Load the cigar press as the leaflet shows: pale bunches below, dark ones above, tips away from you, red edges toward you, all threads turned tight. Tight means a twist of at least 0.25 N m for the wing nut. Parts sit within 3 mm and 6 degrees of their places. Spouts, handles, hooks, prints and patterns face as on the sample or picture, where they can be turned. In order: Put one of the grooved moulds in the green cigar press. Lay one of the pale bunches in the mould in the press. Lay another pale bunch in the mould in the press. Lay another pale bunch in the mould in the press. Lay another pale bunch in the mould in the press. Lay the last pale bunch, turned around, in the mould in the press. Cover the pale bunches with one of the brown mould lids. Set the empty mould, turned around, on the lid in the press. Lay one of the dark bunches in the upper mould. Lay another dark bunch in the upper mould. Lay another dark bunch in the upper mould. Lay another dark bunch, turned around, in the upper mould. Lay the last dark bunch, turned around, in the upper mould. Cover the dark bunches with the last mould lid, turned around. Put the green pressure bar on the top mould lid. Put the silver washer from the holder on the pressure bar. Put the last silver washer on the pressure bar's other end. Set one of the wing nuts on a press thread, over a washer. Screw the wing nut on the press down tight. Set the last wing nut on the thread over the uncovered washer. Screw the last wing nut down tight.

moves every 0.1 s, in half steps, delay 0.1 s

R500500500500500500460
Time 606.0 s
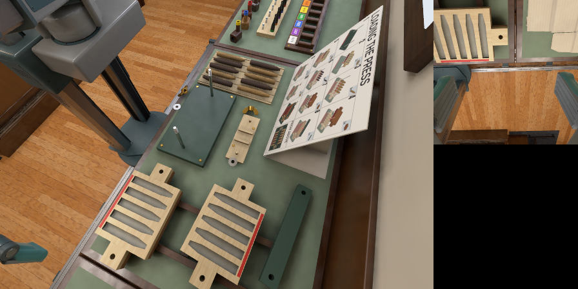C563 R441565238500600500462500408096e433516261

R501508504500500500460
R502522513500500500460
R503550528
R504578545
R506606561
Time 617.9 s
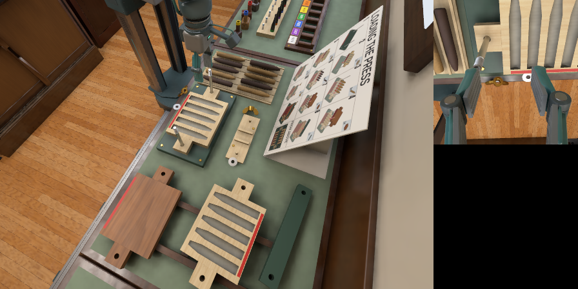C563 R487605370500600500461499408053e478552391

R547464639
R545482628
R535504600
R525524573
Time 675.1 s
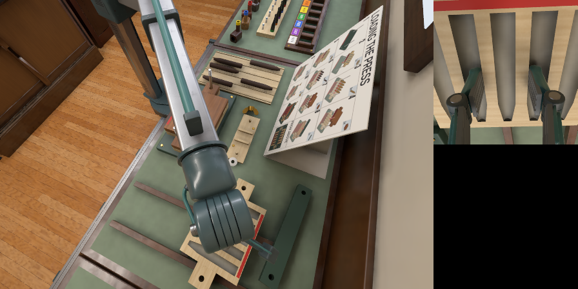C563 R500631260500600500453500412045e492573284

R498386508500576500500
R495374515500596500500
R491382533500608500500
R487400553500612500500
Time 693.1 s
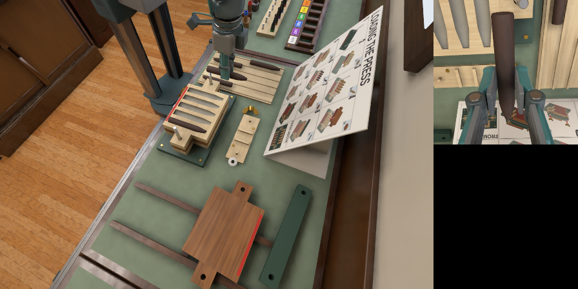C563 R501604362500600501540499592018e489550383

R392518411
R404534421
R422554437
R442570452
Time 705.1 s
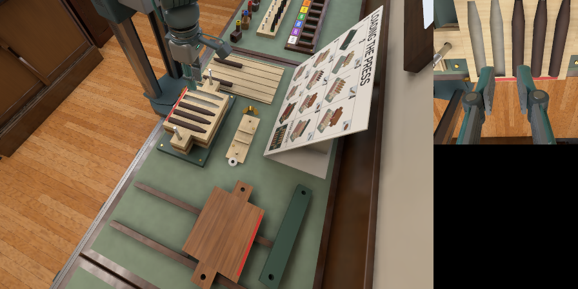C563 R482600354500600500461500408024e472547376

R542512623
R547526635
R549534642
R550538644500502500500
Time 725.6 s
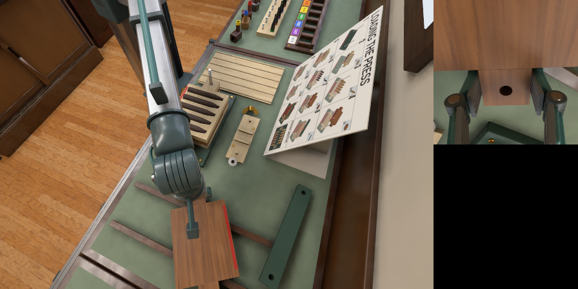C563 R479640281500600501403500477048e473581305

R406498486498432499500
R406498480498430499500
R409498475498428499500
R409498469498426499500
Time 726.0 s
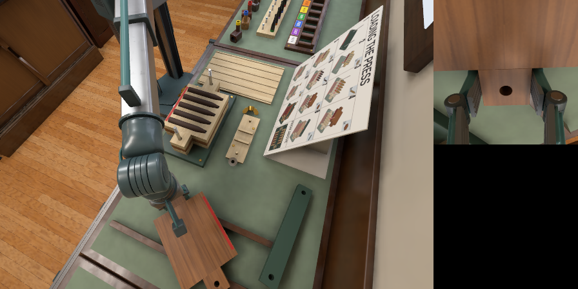C563 R464640280500600501417500444048e460581304

R414498462500424500500
R415498456500422500500
R419498451500418500500
R423498446500414500500
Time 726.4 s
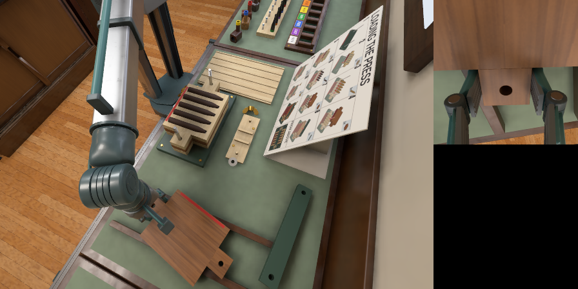C563 R451640274500600500446500416048e448581299

R431500440500410500500
R437500434498406499500
R448500433498404499500
R459500432498404499500
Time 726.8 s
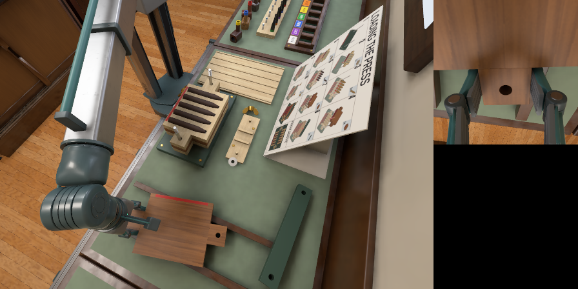C563 R439640265500600501490501401048e438581290

R468498435500404500500
R480498437500404500500
R491498443500402500500
R500500448500404500500
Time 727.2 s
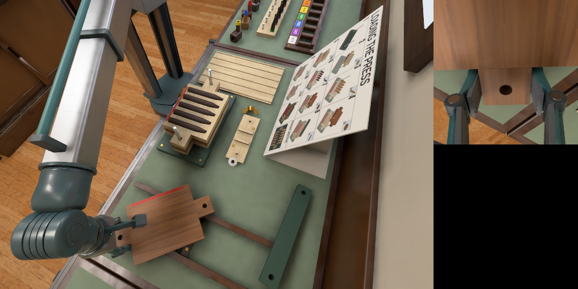C563 R434640255500600500540500409048e433581280

R510500457500406500500
R515500465500412500500
R516500476500426500500
R514500483501444498500
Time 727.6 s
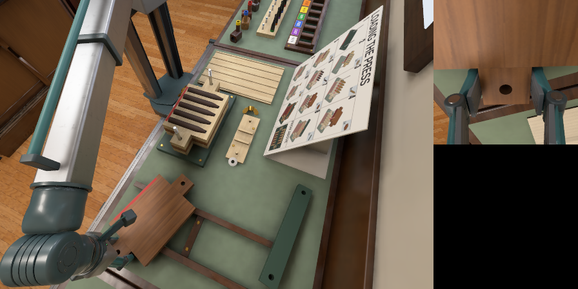C563 R434640247499600500580501440048e433581272

R509500492501466498500
R504498495501482498512
hold
hold
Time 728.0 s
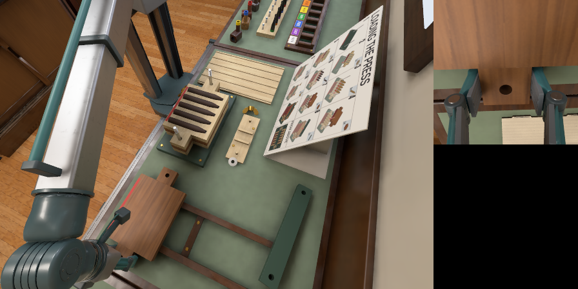C563 R436640245500600500592500460048e435581270

R500500500500500500500
hold
hold
hold
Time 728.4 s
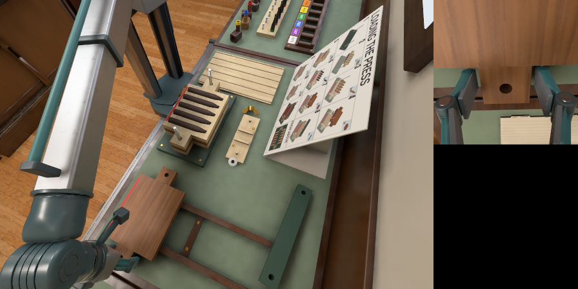C563 R436639245500600500592500461060e435581270

hold
R500490500
R499480502501506498500
R496462511500530485500
R491452527501560471500
R483452545507594454500
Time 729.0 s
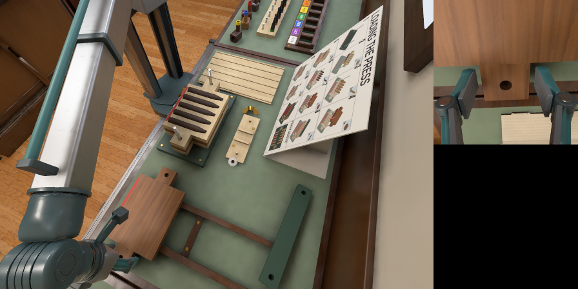C563 R436637246501600500591499458060e434579271

R476460562513618441474
R472470573524632432500
R471480577533632431500
R473486571537616436500
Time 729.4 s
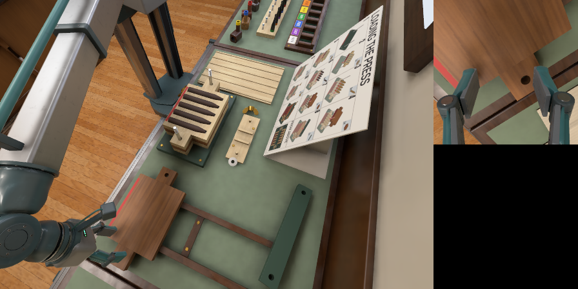C563 R433631254528596496552482416053e418575281

R477490560539598443500
R477492551537582449500
R481496546538574453500
R481498544540568454500
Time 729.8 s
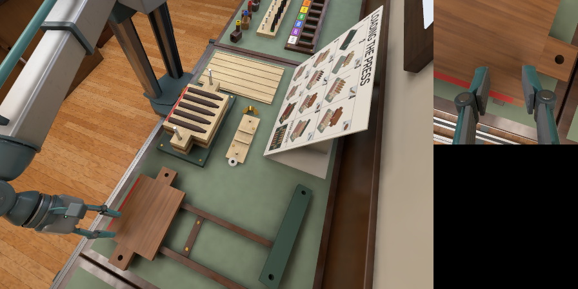C563 R429629264554584490492493401034e401580295

R485500541542564455500
R483502539542562455500
R484504537544560453500
R485506535547558452500
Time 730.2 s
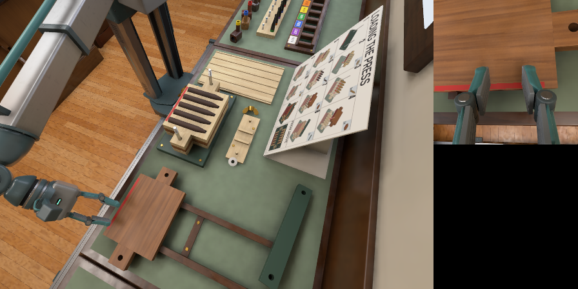C563 R427629271569571484459520411034e391586304

R486510531552556450500
R488514530555556448500
R487516527555554446500
R490520524558550445500
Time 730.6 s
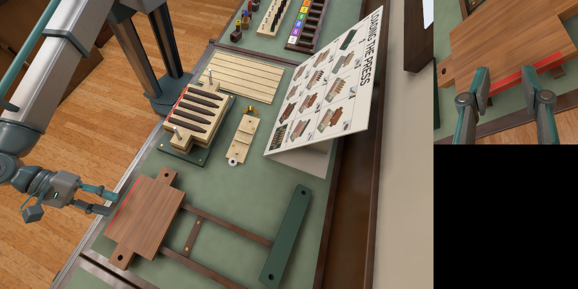C563 R424630276580556478444553436034e384595313

R491526520560546444500
R493530517560544444500
R493532515560542444500
R494530511557538447500
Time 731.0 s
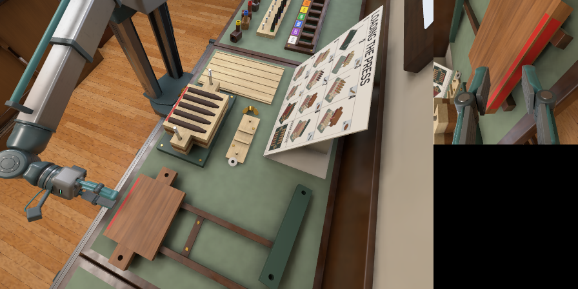C563 R423634279587539470453584472034e379606320

R496530507553530452500
R496522505536520466500
R499514502521510480500
hold
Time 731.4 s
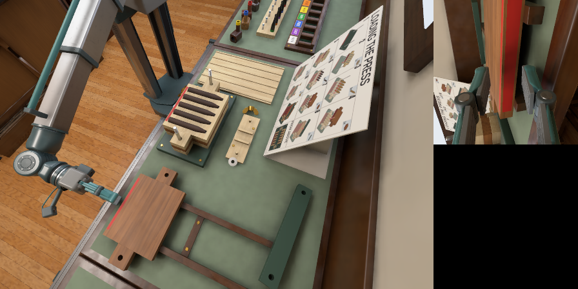C563 R422638281590525463475597505034e377617325

R500502500
hold
hold
R502502501
R507502498
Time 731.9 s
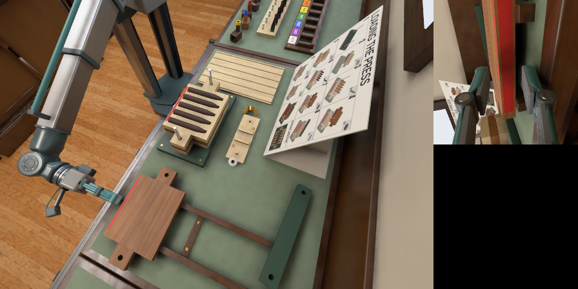C563 R422639281590523463479597509034e377619326

R514504496500502500500
R521506494
R526506492
R528504490
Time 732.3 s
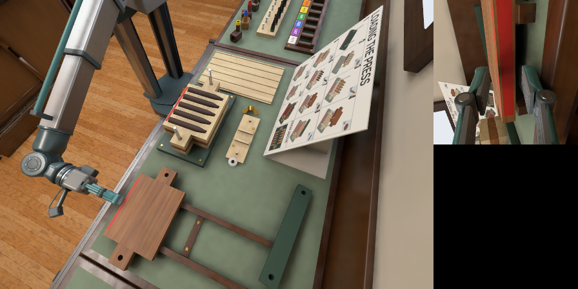C563 R424639280590523462479597509034e378619325

R528502490
R526502490
R521502492
R514500494
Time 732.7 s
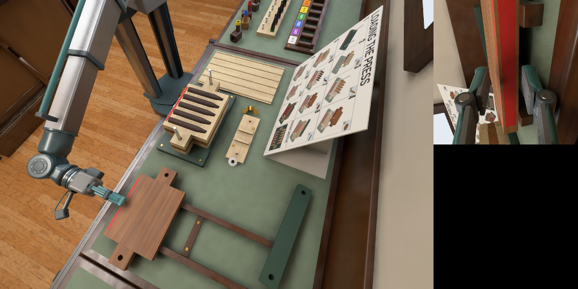C563 R428640279590523462479597509034e382620324

R508498496499500497500
R503494497497500495500
R500488500495500490500
R497482501494500486500
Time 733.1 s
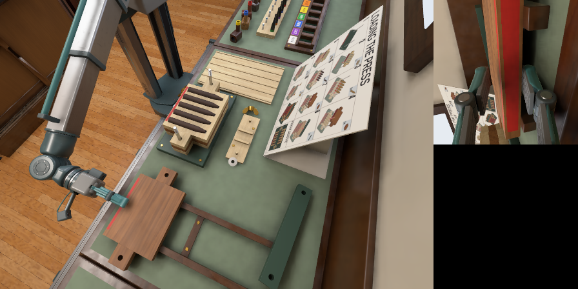C563 R430639278590521462481598508034e384620324

R497482501494500486500
R497484501495500488500
hold
hold
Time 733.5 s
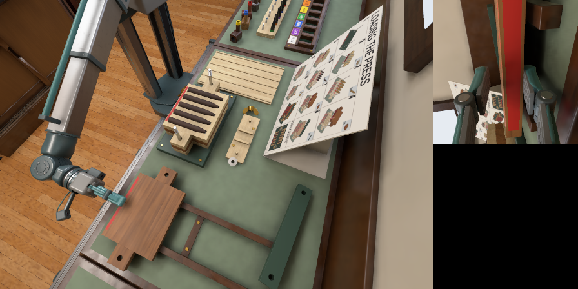C563 R430637278591514461487599505034e383622324

hold
hold
R500498500501500498466
hold
hold
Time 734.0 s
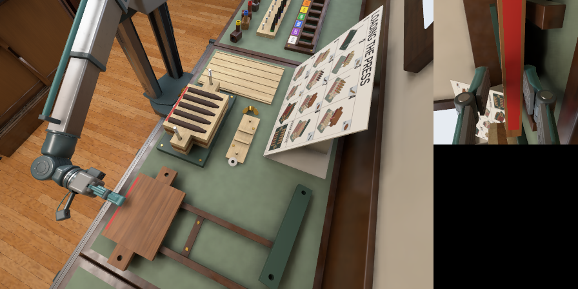C563 R430637278591513461488599505034e383622324

hold
hold
hold
R500494500
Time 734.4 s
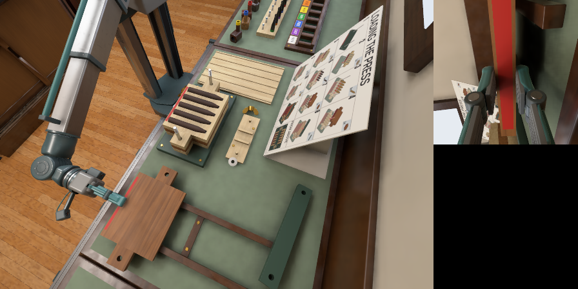C563 R429637278591512461489599505020e383622324

R500482500
R500458500
R500428500499500497500
R501400503497500497500
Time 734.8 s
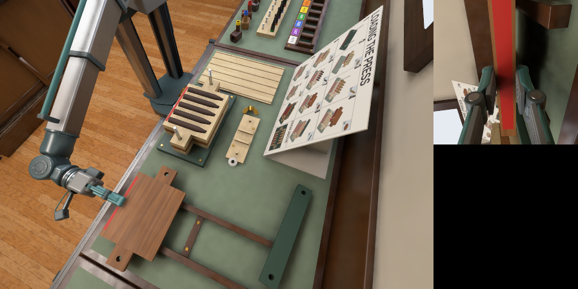C563 R429635278591513461488599506019e383620324

R504382508496500494500
R508380520496500492500
R514392536
R522412555498500493500
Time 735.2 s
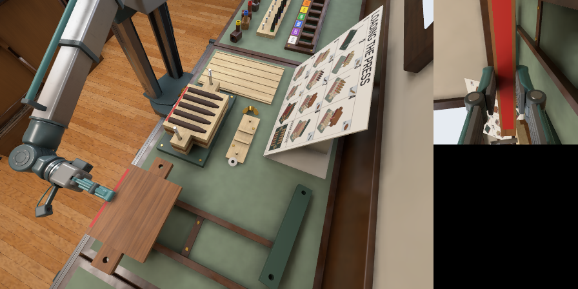C563 R430618279591511461489599504019e383607325

R530436575498500493500
R537458594498500493500
R544476611498500493500
R549488621497500495500
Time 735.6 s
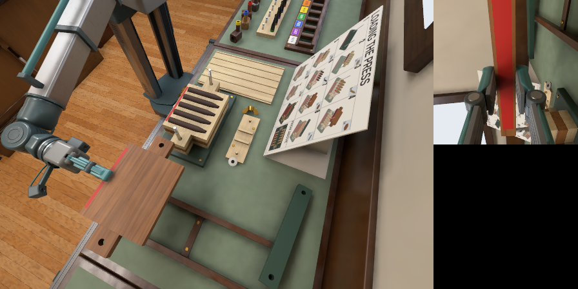C563 R434607289592509461492600504019e387597336

R553496629496500494500
R554498633496498494500
R553500635498498493500
R553500635498498493500
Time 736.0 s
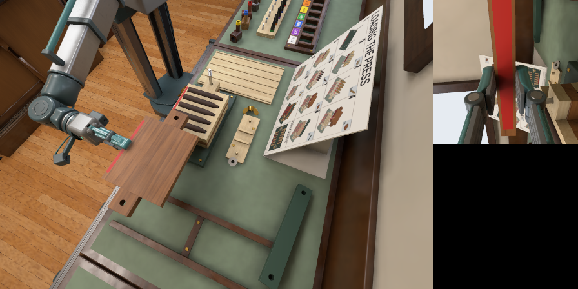C563 R442606308592506460494600502019e394597355

R553500635
R554500633497500495500
R552500630497500495500
R550500625
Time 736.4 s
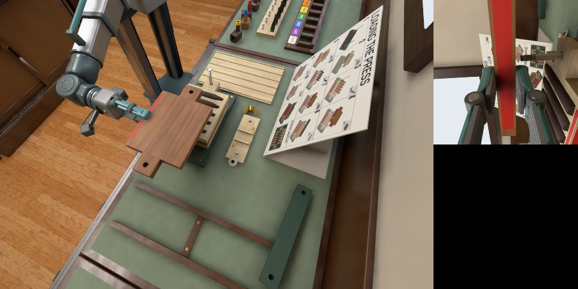C563 R451606329592503461497600502019e402598375

R546504618497498495500
R542504604497498495500
R534506584
R525506560
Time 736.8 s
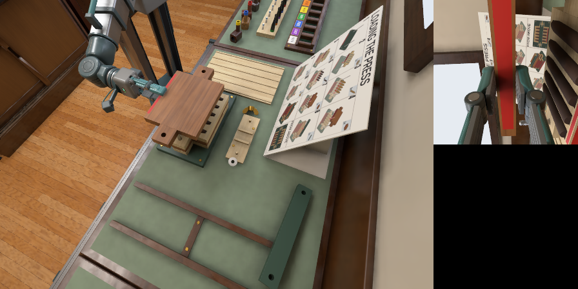C563 R458607348592501461499600500019e409599394

R514504536
hold
hold
hold
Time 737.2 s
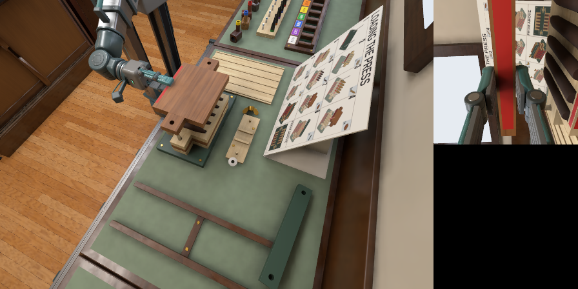C563 R461607355592501461499600500019e411599401

hold
R500500500
R500502500
R500506500
R498510499499500496500
R497518501
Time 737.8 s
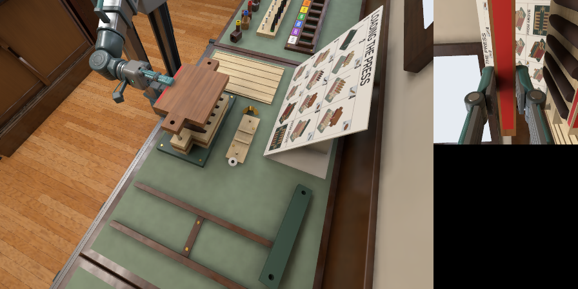C563 R461608355592501461499600500019e411600401

R497528501501500498500
R500542500
R502552501503500505500
R502554501504500508500
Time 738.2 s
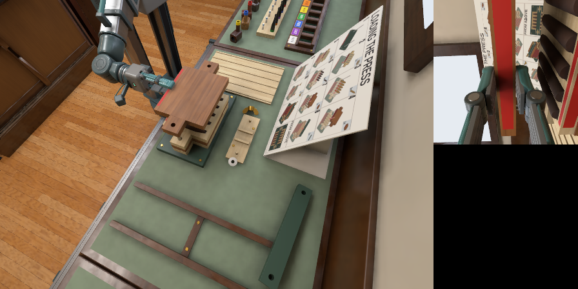C563 R461612355592500461500600500019e411603401

R500548500505500512500
R500536500505500512500
R500524500503500509500
hold
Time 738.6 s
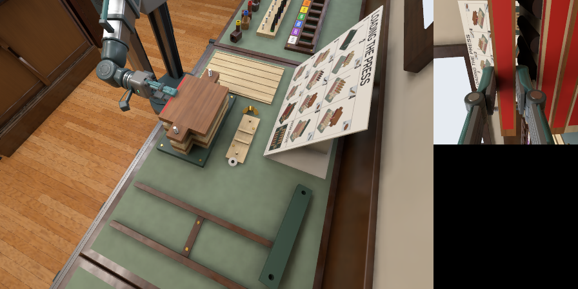C563 R461620355592506461494600503019e411607401

R500506500501500504510
R500502500501500503506
hold
hold
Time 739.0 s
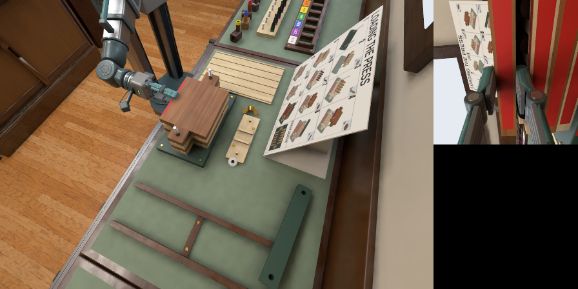C563 R461621355592510462491600504023e411607401

hold
R500500500501500503500
R500498500503500509500
R499498502508500520500
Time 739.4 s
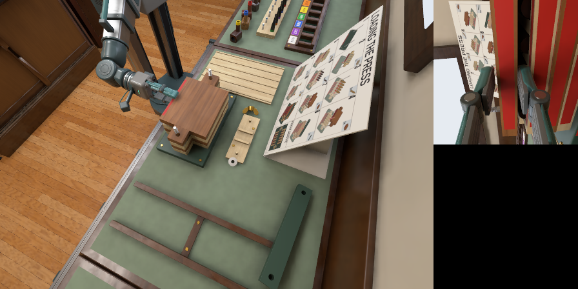C563 R461621355592510462491599504025e411606400

R497498503512500527500
R493502502514500534500
R491506503514502534500
R489510503512502529500
